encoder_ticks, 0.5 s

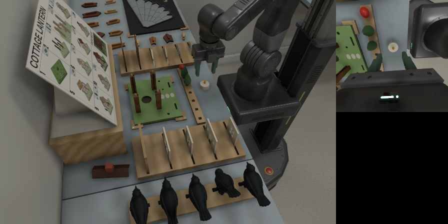R joints -20 -3 122 0 60 108, 288 13 89, 0 0 -100, -100 -3 0, 54. Torso joints 326. Base. Camera 569 724 763, -11 -62 -77, -98 20 -2
1825,2018,3437,2051,2736,3273,54,326,0,0,2048

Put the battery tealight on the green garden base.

1821,2037,3472,2052,2685,3287,54,326,0,0,2048
